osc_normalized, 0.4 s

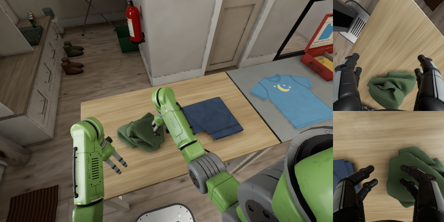R 501 -110 926, -1 0 -100, 0 100 0, 58, tips 18 -40 147, 18 35 147, -18 35 147, -18 -35 147. L 406 166 950, 0 0 -100, 77 64 0, 126, tips 18 74 147, 18 -74 147, -18 -74 147, -18 74 147. Base. Camera 105 -18 1650, 57 -15 -81, -25 -97 0

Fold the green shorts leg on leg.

[0.030, 0.017, -0.051, 0.000, 0.000, 0.000, 0.19, 0.000, 0.006, -0.001, 0.000, -0.007, -0.003, 0.000, -0.007, -0.003, 0.000, 0.007, -0.003, 0.000, -0.003, 0.003, 0.000, 0.000, 0.000, -1.00, 0.000, 0.000, 0.000, 0.000, 0.000, 0.000, 0.000, 0.000, 0.000, 0.000, 0.000, 0.000, 0.000, 0.000, 0.000]
